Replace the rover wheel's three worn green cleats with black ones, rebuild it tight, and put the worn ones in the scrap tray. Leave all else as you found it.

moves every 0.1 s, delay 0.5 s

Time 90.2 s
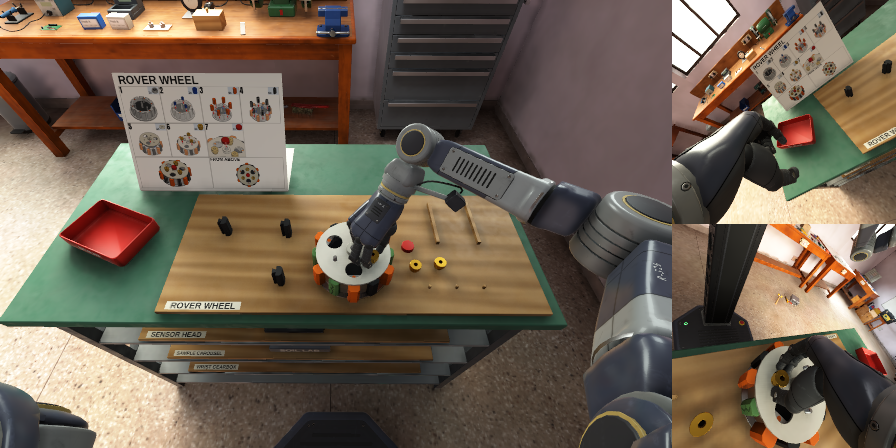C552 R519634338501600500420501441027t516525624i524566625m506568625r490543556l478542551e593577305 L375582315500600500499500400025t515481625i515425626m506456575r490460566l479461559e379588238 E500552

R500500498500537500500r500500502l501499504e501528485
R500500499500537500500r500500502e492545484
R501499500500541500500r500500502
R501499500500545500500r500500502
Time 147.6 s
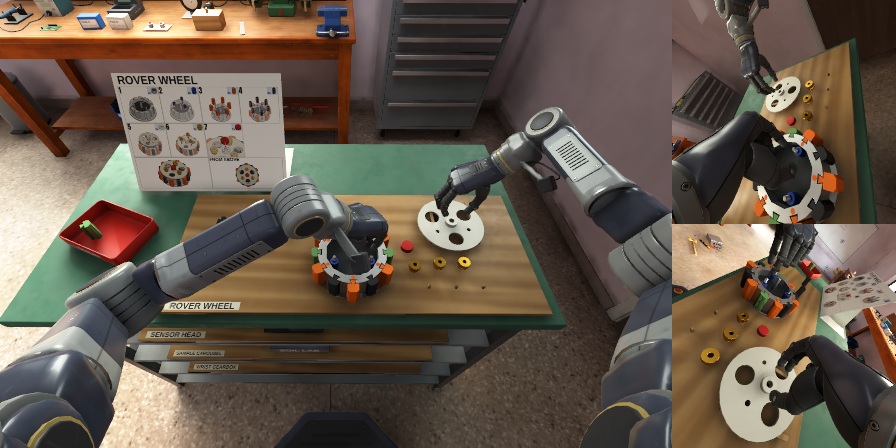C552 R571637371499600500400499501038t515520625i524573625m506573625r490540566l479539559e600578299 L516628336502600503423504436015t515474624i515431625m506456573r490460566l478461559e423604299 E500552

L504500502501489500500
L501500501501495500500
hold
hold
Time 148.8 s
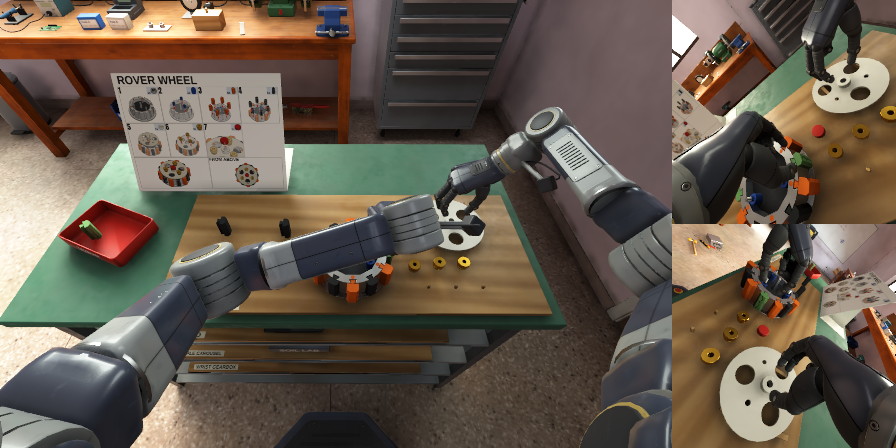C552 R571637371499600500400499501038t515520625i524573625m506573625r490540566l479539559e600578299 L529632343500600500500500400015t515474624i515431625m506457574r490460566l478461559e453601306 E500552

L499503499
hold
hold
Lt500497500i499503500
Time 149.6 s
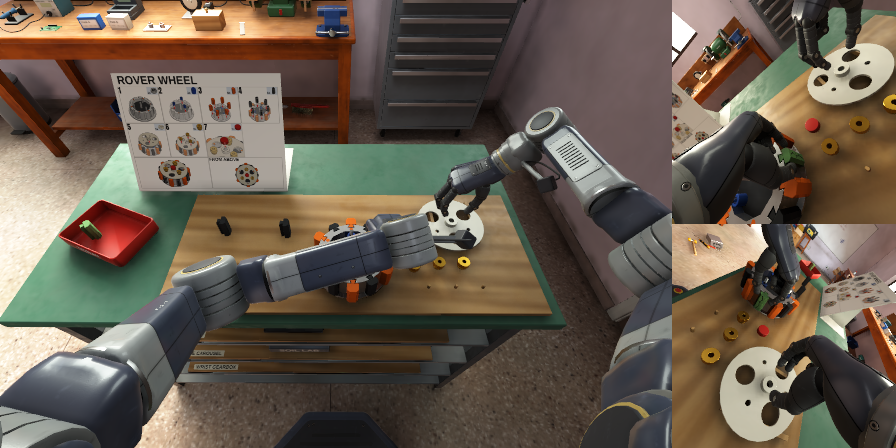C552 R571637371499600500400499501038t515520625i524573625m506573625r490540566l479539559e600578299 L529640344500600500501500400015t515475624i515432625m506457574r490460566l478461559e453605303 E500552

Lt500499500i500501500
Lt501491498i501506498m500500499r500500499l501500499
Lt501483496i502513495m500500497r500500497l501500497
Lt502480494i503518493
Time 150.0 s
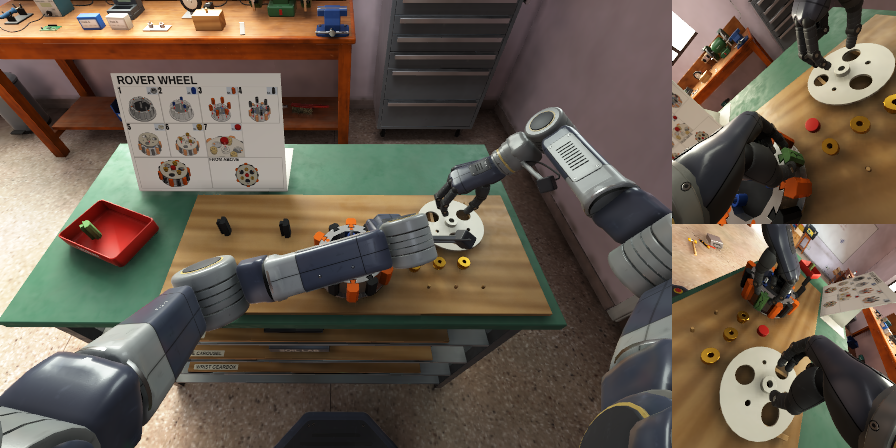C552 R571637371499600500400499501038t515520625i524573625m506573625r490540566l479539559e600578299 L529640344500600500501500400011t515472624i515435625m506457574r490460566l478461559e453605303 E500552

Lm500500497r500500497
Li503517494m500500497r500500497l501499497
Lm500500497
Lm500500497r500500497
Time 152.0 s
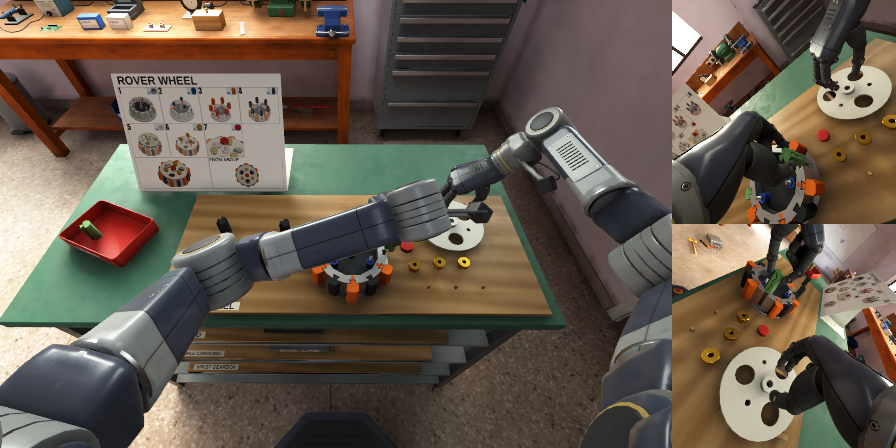C552 R571637371499600500400499501038t515520625i524573625m506573625r490540566l479539559e600578298 L529623344500600501501501400009t515471624i516438625m506455562r490458556l478458551e455598308 E500552

L437501509499494500500e457511485
L438500508499494500500e459510482
L439500508500493501500e461509480
L438501509500493501500e464508478
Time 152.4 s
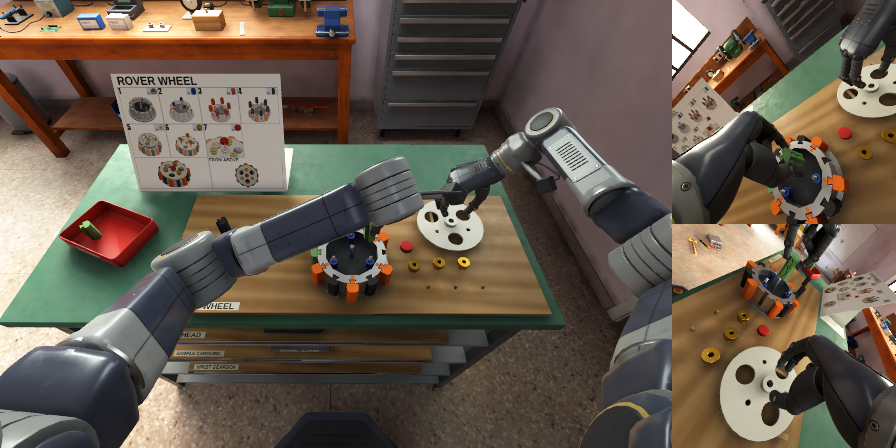C552 R571637371499600500400499501038t515520625i524573625m506573625r490540566l479539559e600578298 L511617347500600501507501400009t515471624i516438625m506455562r490458556l478458551e442599307 E500552

L438500509500494500500e466507476
L438500509500494500500e469506475
L438500509500494500500e473504475
L438501508500494501500e476503475
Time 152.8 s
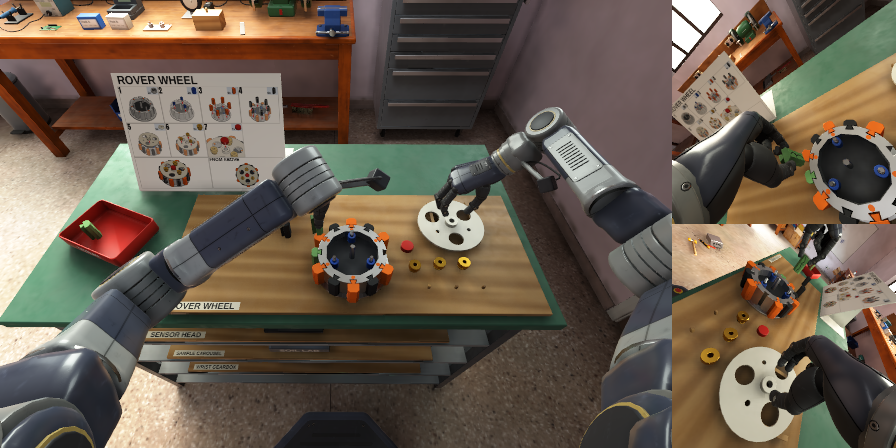C552 R571637371499600500400499501038t515520625i524573625m506573625r490540566l479539559e600578298 L487617350500600500515500401009t515471624i516438625m506455562r490458556l478458551e428603302 E500552

L438501509500494501500e479501477
L439500509500494500500e481500479
L439500509500493500500e483498482
L438500509500493500500e485497484
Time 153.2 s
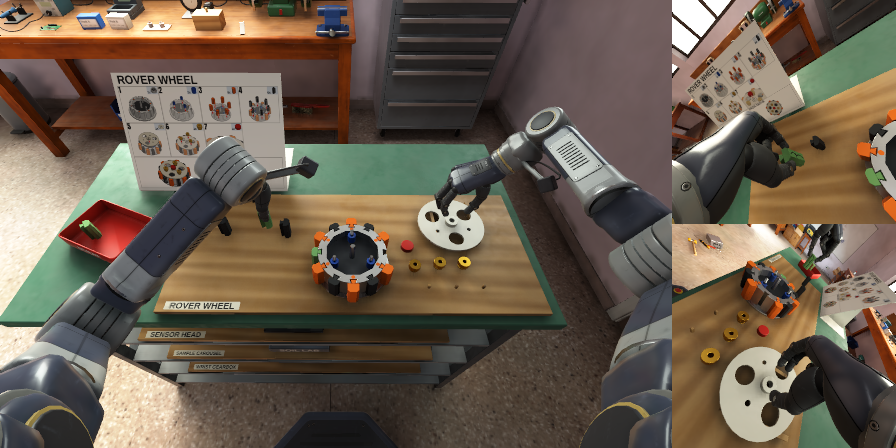C552 R571637371499600500400499501038t515520625i524573625m506573625r490540566l479539559e600578298 L460618355500600500525500403009t515471624i516438625m506455562r490458556l478458551e413606291 E500552

L438500508501494500500e486495487
L439500508501494500500e487494489
L439500508500494501500e489492494
L439500509500494501500e489489497
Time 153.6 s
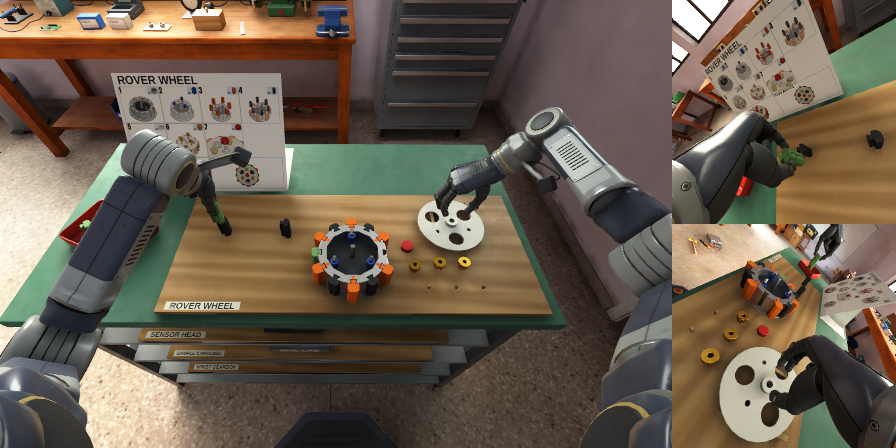C552 R571637371499600500400499501038t515520625i524573625m506573625r490540566l479539559e600578299 L433618359500600500534500406009t515471624i516438625m506455562r490458556l478458551e403607280 E500552

L439501509501493500500e489488499
L439500508501493500500e490486502
L440500508501494501500e491485505
L449505507501495501500e493487506
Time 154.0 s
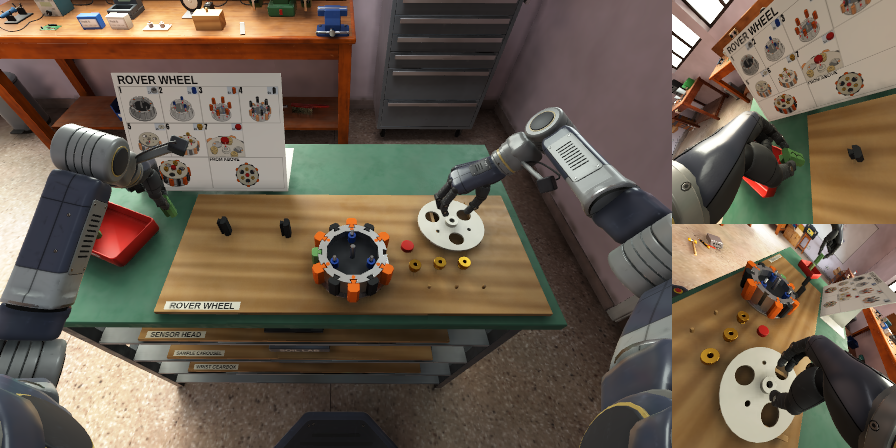C552 R571637371499600500400499501038t515520625i524573625m506573625r490540566l479539559e600578299 L405619364500600500543500410009t515471624i516438625m506455562r490458556l478458551e397606274 E500552

L461510505500496501500
L478512503
L493512501501499501500
L501509500
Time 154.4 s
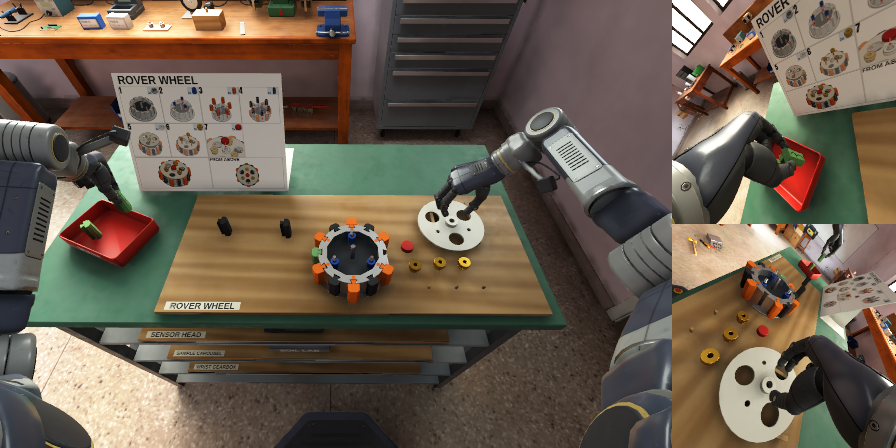C552 R571637371499600500400499501038t515520625i524573625m506573625r490540566l479539559e600578299 L378619368500600500551499414009t515471624i516438625m506455562r490458556l478458551e392600273 E500552

hold
hold
L501500499
hold
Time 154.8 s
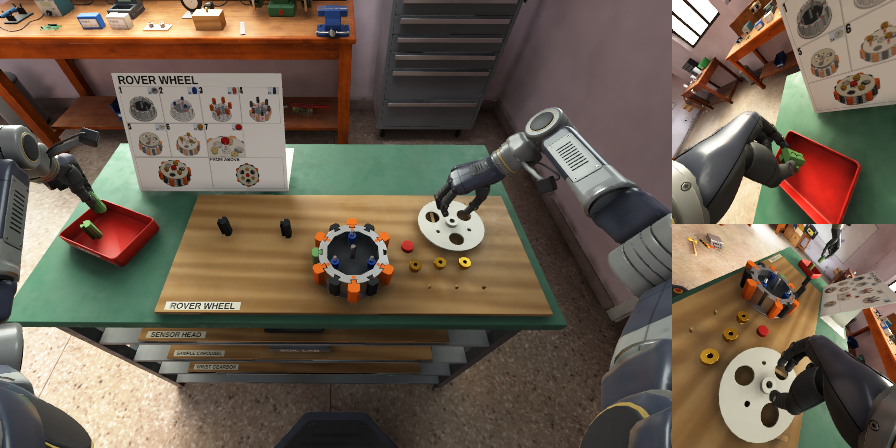C552 R571637371499600500400499501038t515520625i524573625m506573625r490540566l479539559e601578298 L363624371500600499555500417009t515471624i516438625m506455562r490458556l478458551e390596275 E500552

hold
hold
hold
L502498499
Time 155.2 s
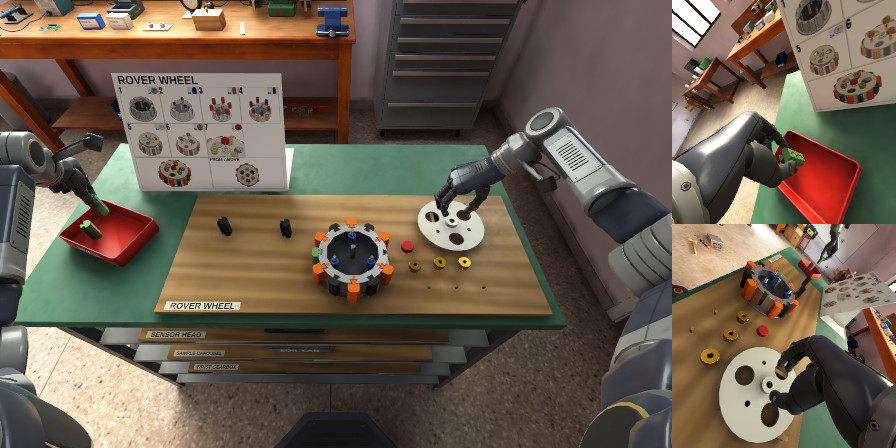C552 R571637371499600500400499501038t515520625i524573625m506573625r490540566l479539559e600578299 L363626371499600500556500417009t515471624i516438625m506455562r490458556l478458551e391598274 E500552

hold
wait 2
L502505499
L504513500
L505523501
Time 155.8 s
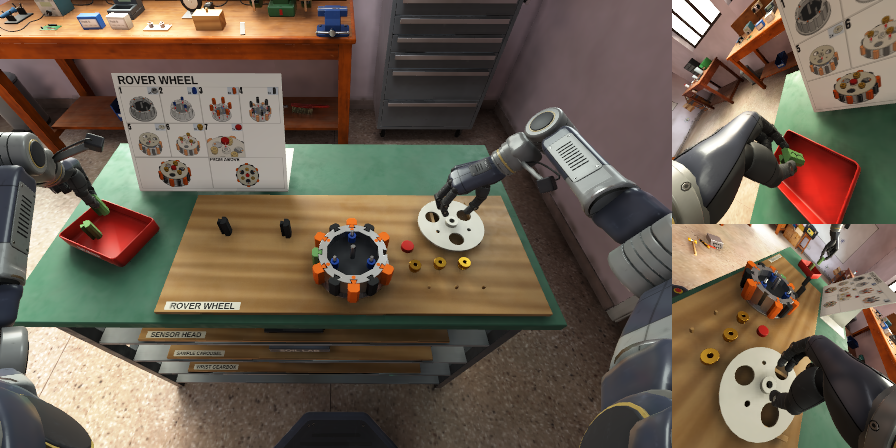C552 R571637371499600500400499501038t515520625i524573625m506573625r490540566l479539559e600578299 L364626371499600500556501417009t515471624i516438625m506455562r490458556l478458551e391598274 E500552

L504530501t503481494r500499500
L502531500
L501526499
L500517498
L500509498t502486496i502513496
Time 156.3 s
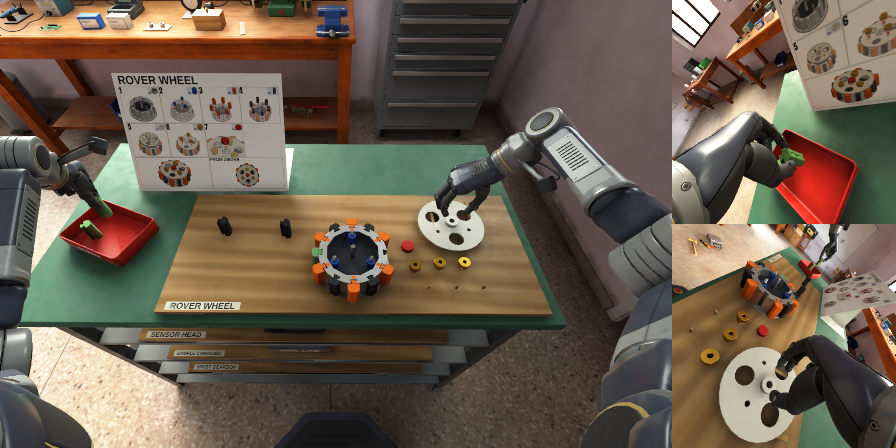C552 R571637371499600500400499501038t515520625i524573625m506573625r490540566l479539559e600578299 L365629371500600500556500417009t515471624i516438625m506455562r490458556l478458551e392599274 E500552

L500503499500500500500t500495499i500504499
L501501499t500501500i500499500
Lt500502500i500498500
Lt500503500i500497500
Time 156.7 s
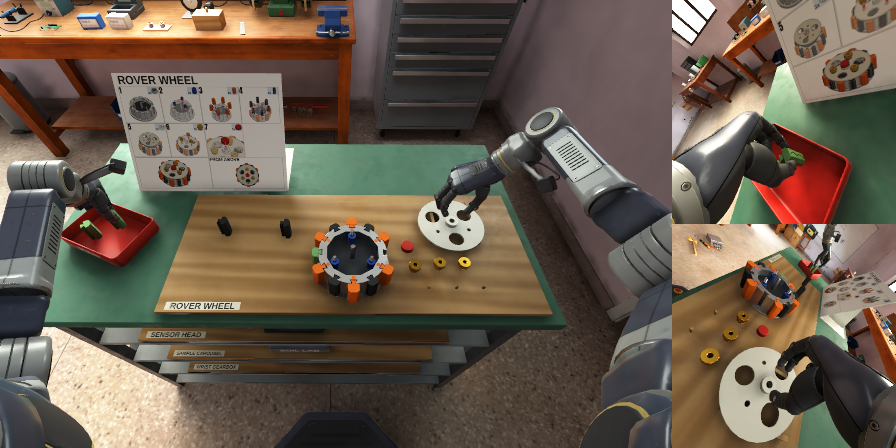C552 R571637371499600500400499501038t515520625i524573625m506573625r490540566l479539559e600578298 L365642371500600500556500417009t516471624i516438625m506455562r490457556l478458551e395604273 E500552

Lt500504500i500497500
Lt500505500i500495500m500501505r500502504l500502504
Li500495500m500501506r500501504l500501503
Lm500499507r500502507l501502506
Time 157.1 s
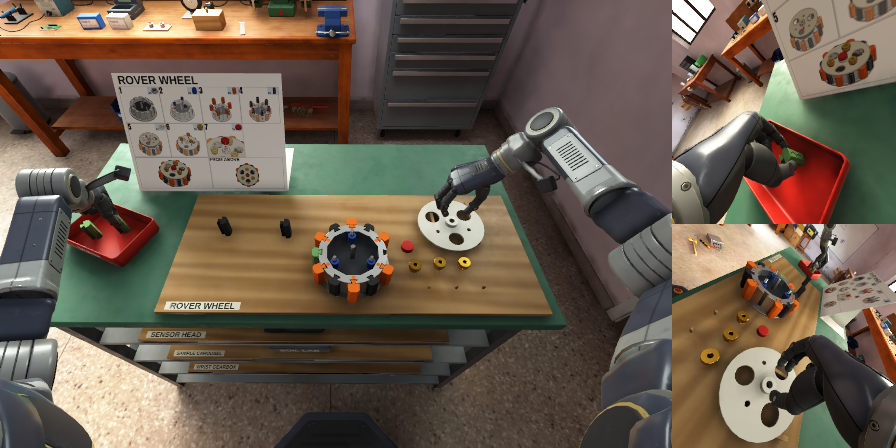C552 R571637371499600500400499501038t515520625i524573625m506573625r490540566l479539559e600578299 L365644371500600500556500417010t516472624i515436625m506455562r490457556l478458551e396605273 E500552

L500496499m500500506
L500489499m500500505r500500503l500500503e495494502
L502479499m500500502r500500502l500500502e493491502
L505469499500501500500m500500502r500500502l500500502
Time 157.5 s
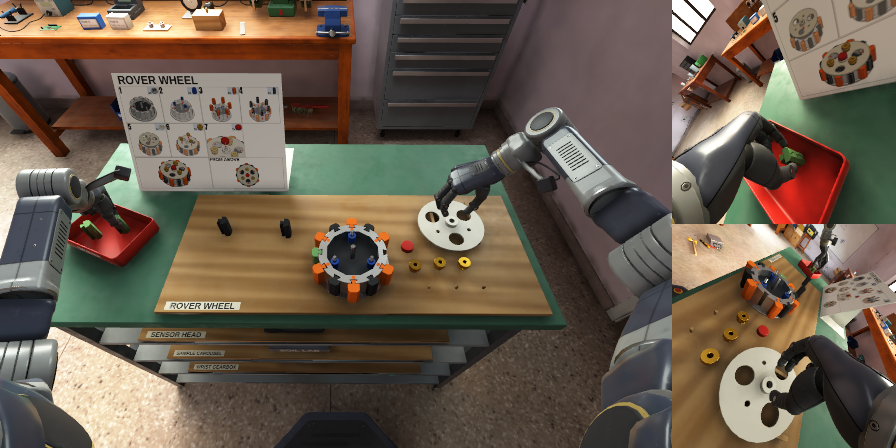C552 R571637371499600500400499501038t515520625i524573625m506573625r490540566l479539559e600578299 L366644371500600500556500417017t516476624i516432625m506456563r490458557l478459551e396605273 E500552

L516470498500503500500t499501500i499499500l501501502
L532480497500505500500r500500502
L547491497500507500500
L556497497500509500500i500499500e508510498
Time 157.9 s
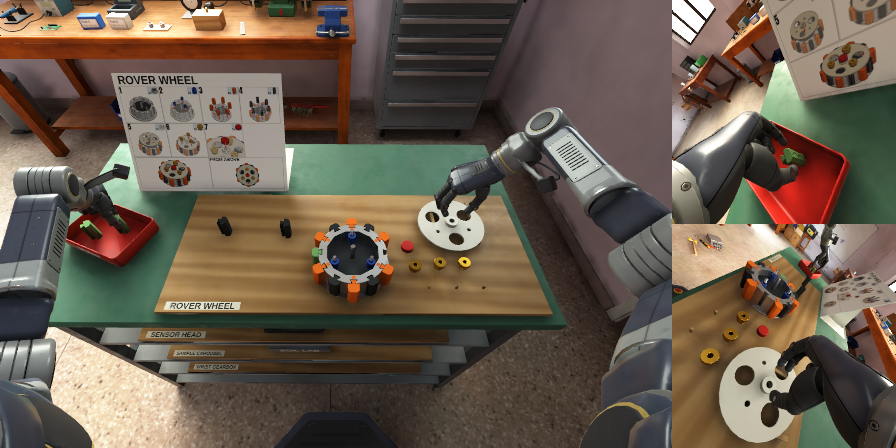C552 R571637371499600500400499501038t515520625i524573625m506573625r490540566l479539559e600578298 L366642371500600500556500417020t515478624i516429625m506456572r490459563l479460557e395604273 E500552

L560501496499510499500e508510499
L560501495499510499500e510510502
L560500496500510500500e512509504
L560500497500511500500e512507506
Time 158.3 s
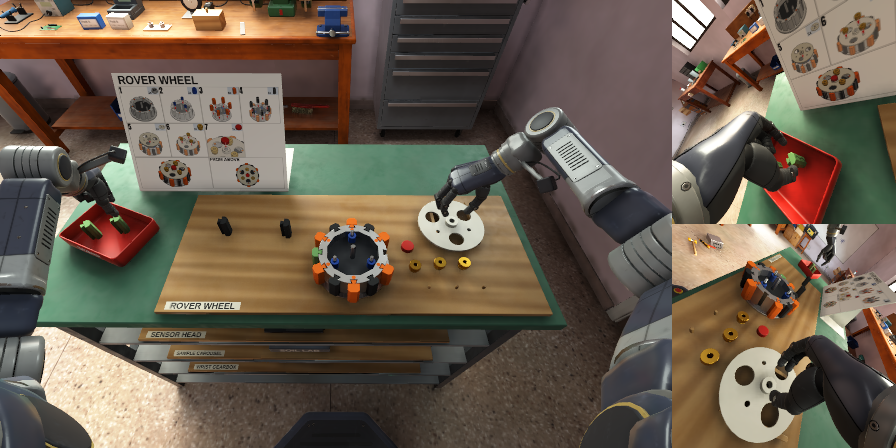C552 R571637371499600500400499501038t515520625i524573625m506573625r490540566l479539559e601578299 L373632371499600500552501415021t515479624i515428625m506456574r490459566l479461559e394603273 E500552

L559501496500511499500e511505509
L559501496500510499500e511504511
L560501496500510500500e513503514
L559500496500510500500e514501516
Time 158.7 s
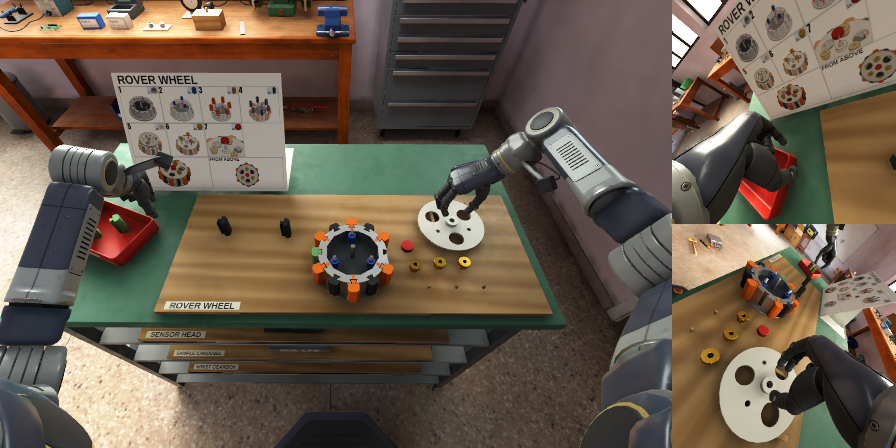C552 R571637371499600500400499501038t515520625i524573625m506573625r490540566l479539559e600578299 L398631370500600500539500408022t515479624i515427625m506456574r490459566l479461560e398608272 E500552

L559500496500510500500e514499518
L559501496500510499500e515498520
L556500496500509499500
L551500496500509500500
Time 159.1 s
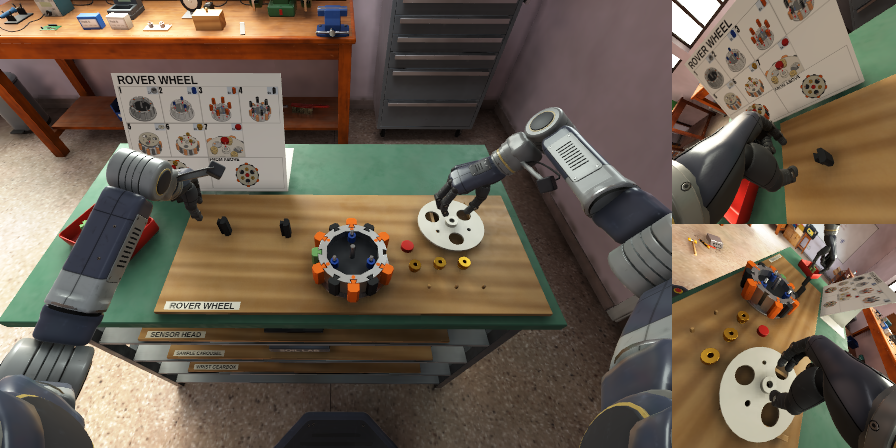C552 R571637371499600500400499501038t515520625i524573625m506573625r490540566l479539559e600578299 L425631368500600500524500403022t515479624i515427625m506456574r490459566l479461560e403611275 E500552

L541500497500507500500
L526500498500504499500
L513500498500502499500
L505500499
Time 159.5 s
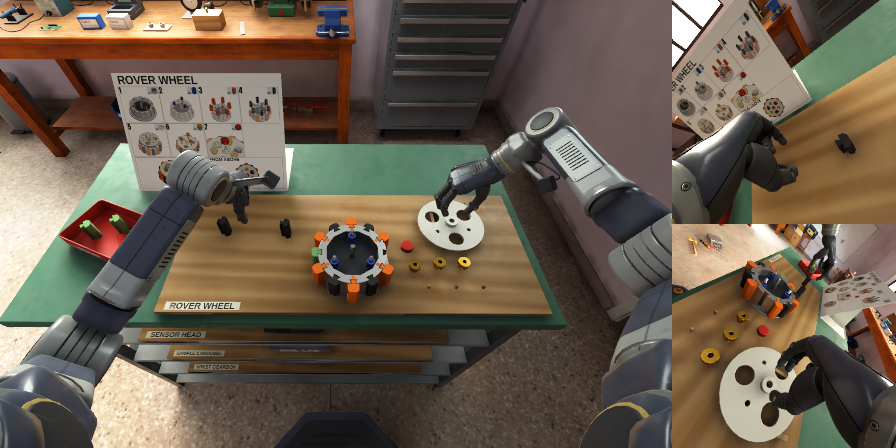C552 R571637371499600500400499501038t515520625i524573625m506573625r490540566l479539559e600578299 L451632367500600500509500400022t515479624i515427625m506456574r490459566l479461560e409611282 E500552

L501499499500501500500
L499499499
hold
hold
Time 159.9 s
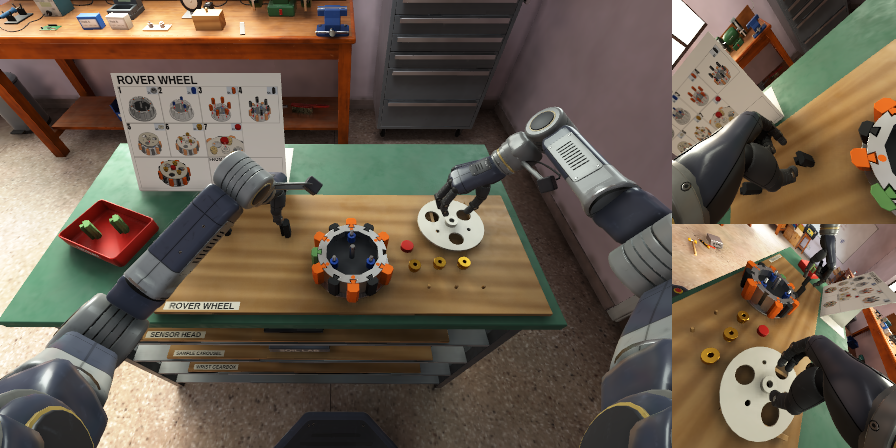C552 R571637371499600500400499501038t515520625i524573625m506573625r490540566l479539559e600578298 L470632366500600500498500400022t515479624i515427625m506456574r490459566l479461560e416610289 E500552

hold
hold
L499500499
L498500499
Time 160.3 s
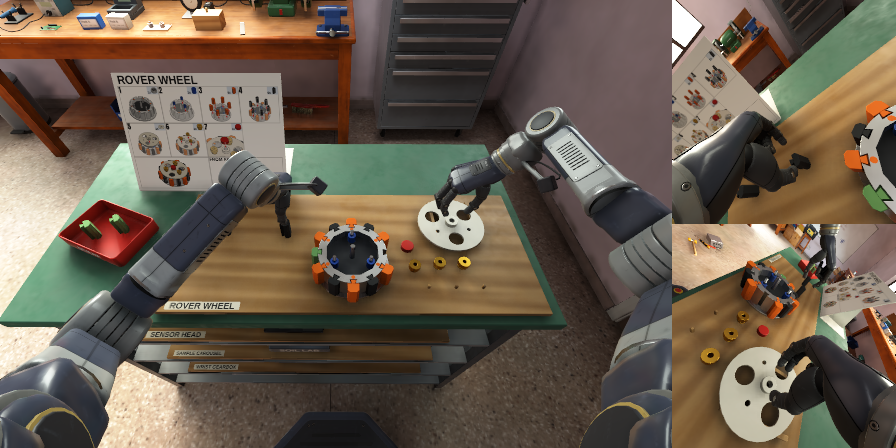C552 R571637371499600500400499501038t515520625i524573625m506573625r490540566l479539559e600578298 L471632366500600500497500400022t515479624i515427625m506456574r490459566l479461560e416610289 E500552

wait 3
L499505499t500498500i500502500
L498512499t501492499i501508499m500500499r500500498l500500499e499502496
L497516499500499500500t500497500i500503500m500501500r500500499l500499500e499504494
L497517500t501490498i501509498m500500498r500500498l500500498e501505493
L498515500t500504501i500497501m500500501r500500501l500500501e501505494
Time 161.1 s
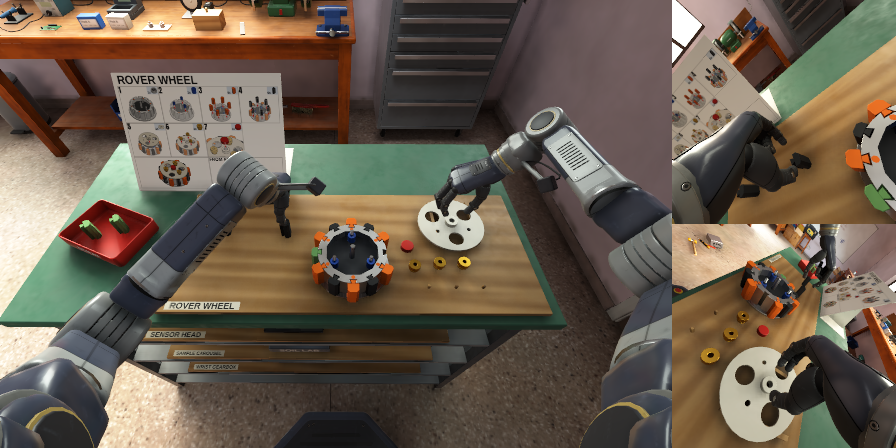C552 R571637371499600500400499501038t515520625i524573625m506573625r490540566l479539559e600578298 L471632366500600500497500400022t515479624i515427625m506456574r490459566l479461560e416610289 E500552

L499511499t500500501i500501501
L499506499t499505501i499500501
L499502499i500504500
Lt500502500i500505500
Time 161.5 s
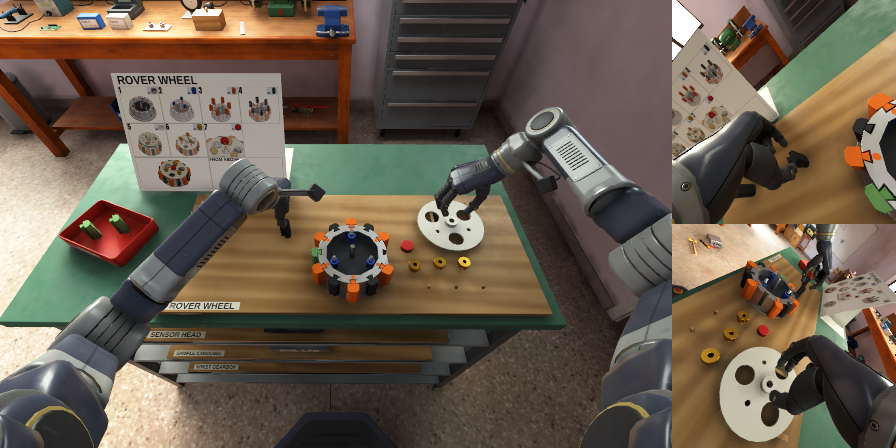C552 R571637371499600500400499501038t515520625i524573625m506573625r490540566l479539559e600578298 L470637366500600500498500400015t515474624i516432625m507456573r490459565l479461559e416611287 E500552

Li500505500
Li500505500
Li500505500
Li501505500
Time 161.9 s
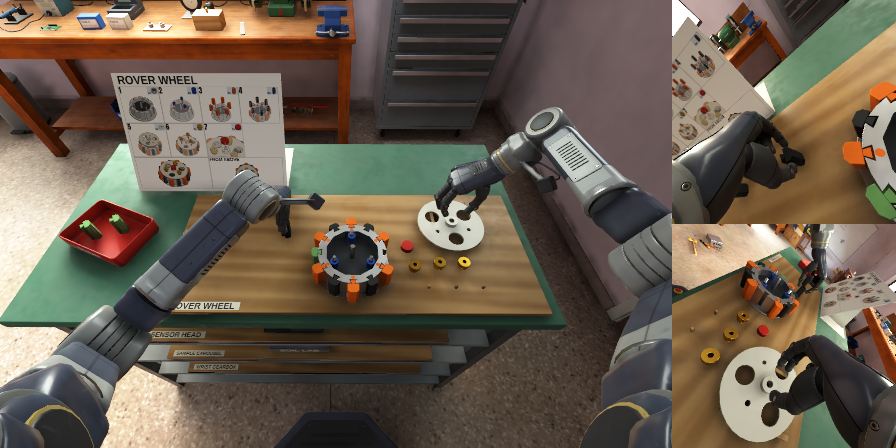C552 R571637371499600500400499501038t515520625i524573625m506573625r490540566l479539559e600578298 L470642366500600500498500400015t515475624i515433625m507456574r490459566l478461560e416613285 E500552

Lt500492499i501506498m500500499r500500499l501500499
L500500499t501484497i502512495m500500497r500500497l501500497
Lt502478494i503517492
L500498499i503518493m500500497r500500497l501500497
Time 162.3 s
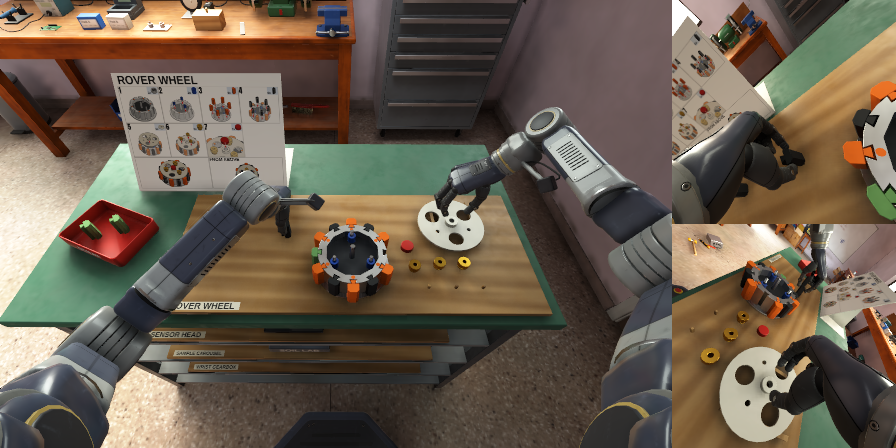C552 R571637371499600500400499501038t515520625i524573625m506573625r490540566l479539559e600578299 L470642366500600500498500400014t515477624i515438626m507456574r490459566l478461560e416613285 E500552

L499492499t502480494i503519493m500500497r500500497l501500497
L499483499m500500497
L500469499m500500497r500500497l500500498
L500458499m500500497r500500497l500500498
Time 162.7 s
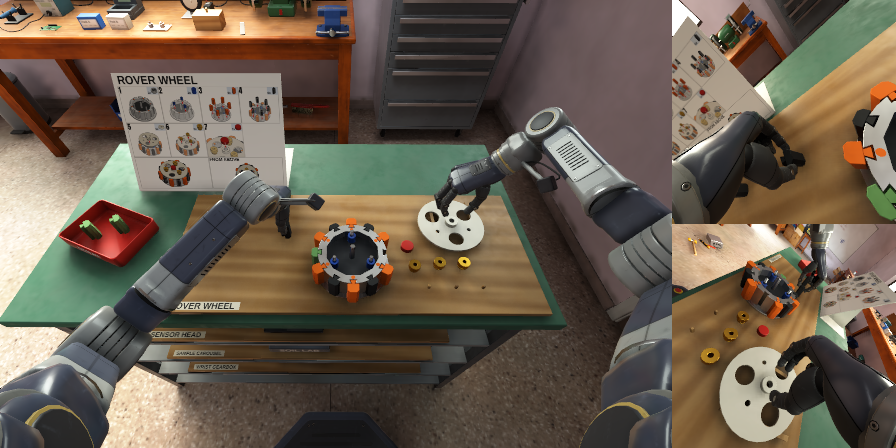C552 R571637371499600500400499501038t515520625i524573625m506573625r490540566l479539559e600578298 L470642366500600500498500400011t515475624i516441625m507456573r490459565l479461559e416613285 E500552

L502455498e497480521
L508459496m500500497r500499497l500499498e500479522
L525472490e511485521
L542487483501500500500m500500497e522492520
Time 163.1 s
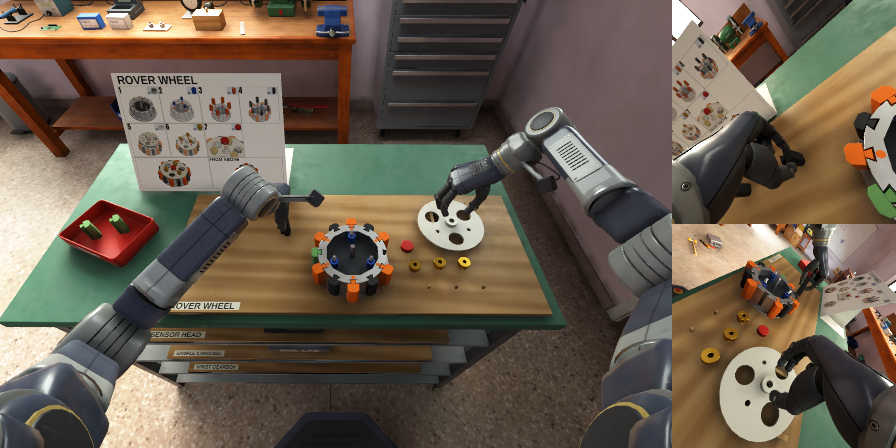C552 R571637371499600500400499501038t515520625i524573625m506573625r490540566l479539559e600578298 L470639366500600500498500400010t515473624i516441625m507456569r490460561l479461555e416612286 E500552

L553495479e529495519
L557498477m500499498r500499499l500499499e536495519
L558499477501499500500e540494517
L558500478e543493515
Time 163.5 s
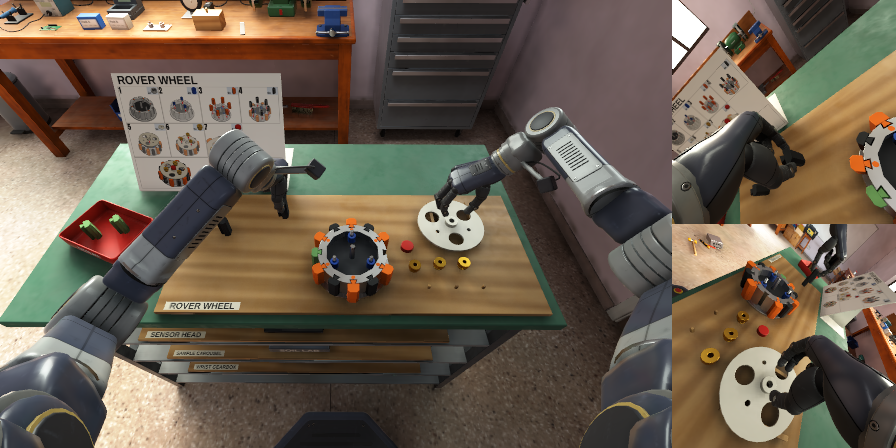C552 R571637371499600500400499501038t515520625i524573625m506573625r490540566l479539559e600578298 L471621365500600500498500400010t515473624i516441625m507456566r490460558l479460553e415605295 E500552

L557500477501500500500r499498499l500499500e545491513
L555500478e545491509
L545502482501500500500e538493505
L533505486e527496501
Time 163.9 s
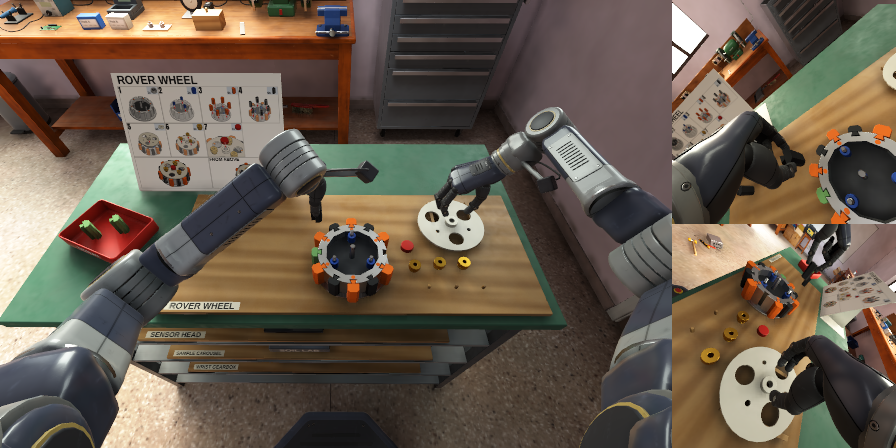C552 R571637371499600500400499501038t515520625i524573625m506573625r490540566l479539559e600578298 L493617357500600501498501400010t515473624i516441625m507456563r490459557l479460552e428602303 E500552

L518510491
L507514496
L501515498
L499513499
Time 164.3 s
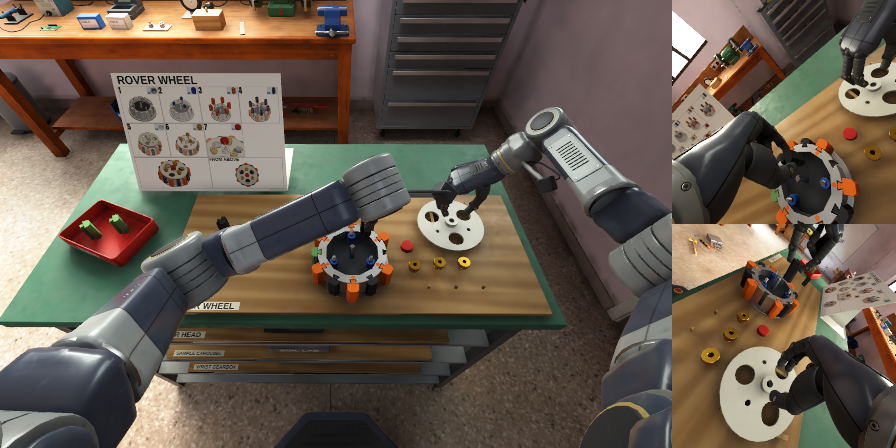C552 R571637371499600500400499501038t515520625i524573625m506573625r490540566l479539559e600578298 L519618347499600502499502400010t515473624i516441625m507455563r490457556l478458551e447598308 E500552

L498508499
L499503499
L499500499501500500500
hold
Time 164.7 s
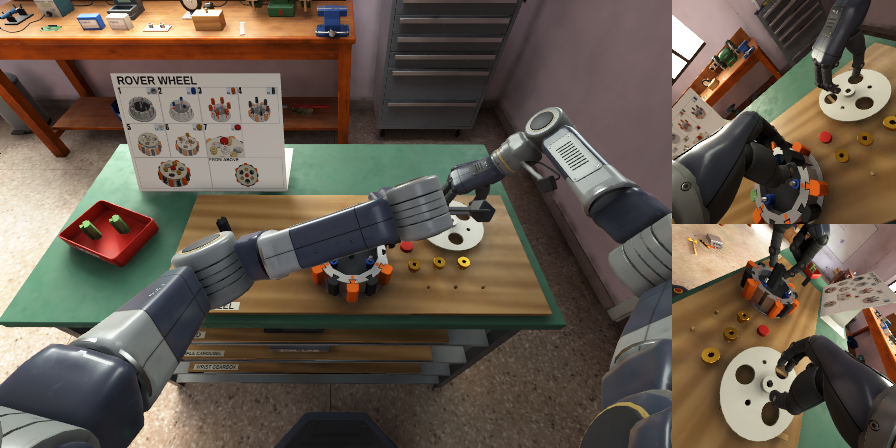C552 R571637371499600500400499501038t515520625i524573625m506573625r490540566l479539559e600578299 L528622344499600503499503400010t515473624i516441625m507455563r490457556l478458551e455598308 E500552

L499499499
hold
hold
L499501498502500500500
